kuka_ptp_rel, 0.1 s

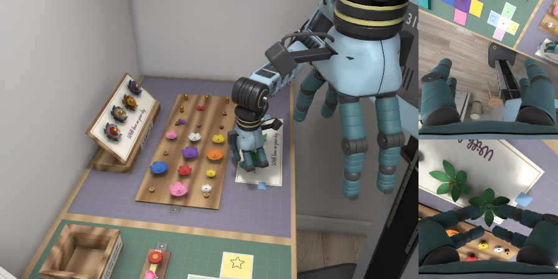R joints -9 40 -29 124 -152 93 123, 296 -211 20, 0 -1 -100, -16 99 -1, 23, tips 19 -18 109, 19 21 110, -19 14 107, -19 -13 107. L joints 140 63 -105 124 -54 103 -28, 330 220 440, 0 0 -100, 0 -100 0, 112, tips 19 66 131, 19 -66 131, -19 -66 131, -19 66 131. Torso joints 787. Base. Camera 534 523 715, -15 -77 -62, -98 20 -2

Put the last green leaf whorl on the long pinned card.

R: PTP_REL {A1 0.08, A2 0.13, A3 -0.32, A4 -0.18, A5 -0.01, A6 -0.50, A7 0.13}
R: GRIP(8.0)
